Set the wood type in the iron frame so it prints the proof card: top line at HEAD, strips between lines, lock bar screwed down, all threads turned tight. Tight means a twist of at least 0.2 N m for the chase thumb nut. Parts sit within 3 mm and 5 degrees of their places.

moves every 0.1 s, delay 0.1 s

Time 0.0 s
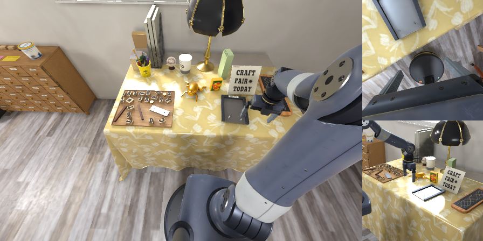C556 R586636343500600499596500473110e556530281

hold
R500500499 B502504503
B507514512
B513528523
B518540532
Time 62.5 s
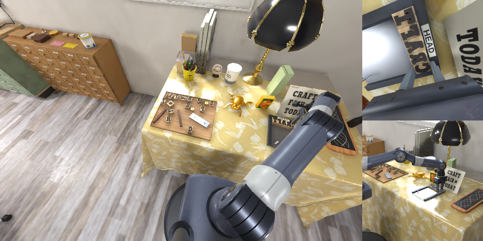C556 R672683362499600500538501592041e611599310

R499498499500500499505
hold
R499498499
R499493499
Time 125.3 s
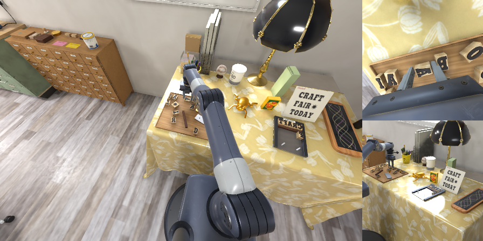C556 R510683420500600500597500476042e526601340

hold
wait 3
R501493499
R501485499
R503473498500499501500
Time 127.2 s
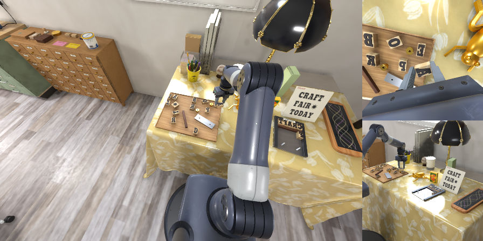C556 R564670396500600500597500524041e554564327

R562499471500484499500
R561500472500484499500
R563500471500484499500
R561499471500484499500
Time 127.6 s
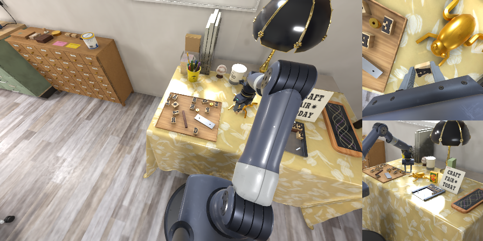C556 R594670382499600500587501550041e571560319

R562499471500484499500
R562499471500484500500
R562499470500484500500
R560500471500484499500
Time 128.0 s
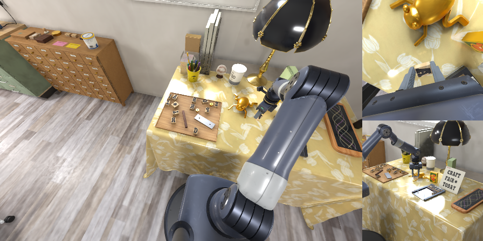C556 R618670371499600500574501567041e582561314

R561500471500484499500
R558500472500485499500
R555500473500485499500
R549499477500487499500
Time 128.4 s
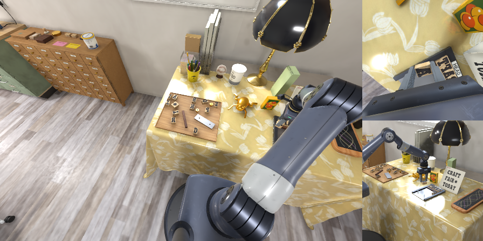C556 R647671358499600500554500584041e599568306

R542499480500489499500
R530500485500492499500
R520501490500495500500
R511504494500497500500
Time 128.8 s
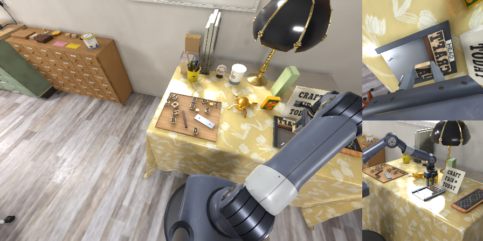C556 R663671351499600500541500591041e605573303

R503508497
R501508499
R500506500
R499503500
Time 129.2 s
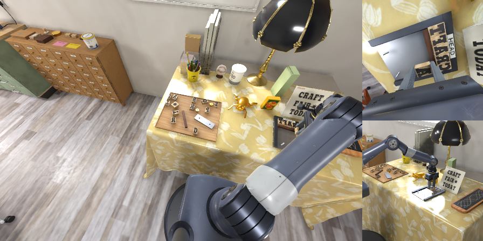C556 R666674349499600500538500592041e608577303

hold
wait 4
R499499499
R498499499
hold
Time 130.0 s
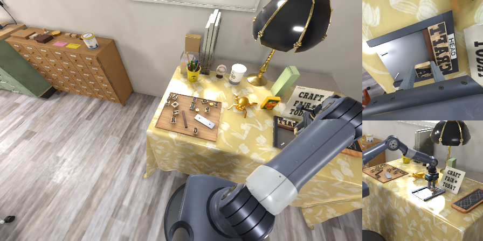C556 R666675349499600500538500592041e608577303

hold
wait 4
R499502500
R499506500
R499510500
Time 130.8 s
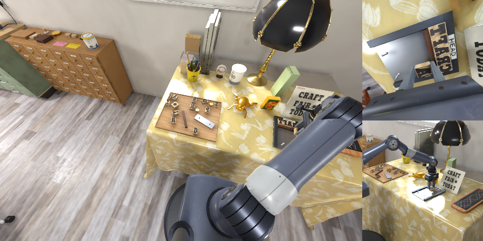C556 R665675349499600500538500592041e608577303

R499512500
R499511499
R500509499
R501506500
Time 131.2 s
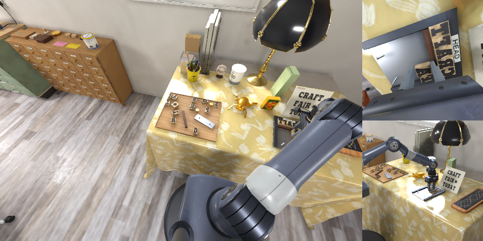C556 R665681349499600500538500592041e609580304

R502502500
R502500500
R502500500
hold
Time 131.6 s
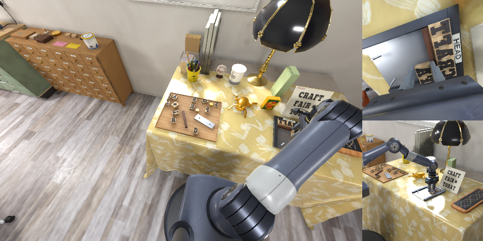C556 R666682350499600500538500592041e609581304

hold
R500500500500499499510
R500499500500499499505
R499498499501500500500
